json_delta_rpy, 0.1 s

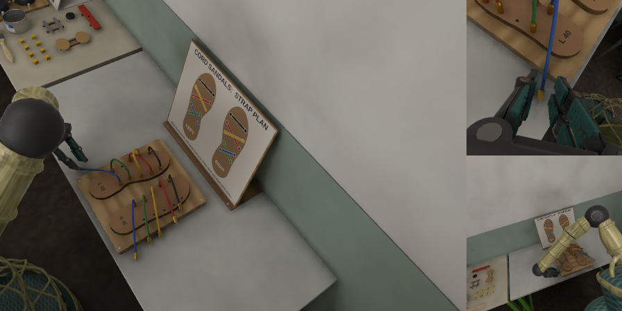R 517 132 59, 23 -51 -83, -92 -40 -1, 25. Base. Camera 456 -715 1206, 37 43 -82, 83 -55 8

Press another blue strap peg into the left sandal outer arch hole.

{"arm": {"position": {"x": 2.6, "y": -5.3, "z": -7.8}}}
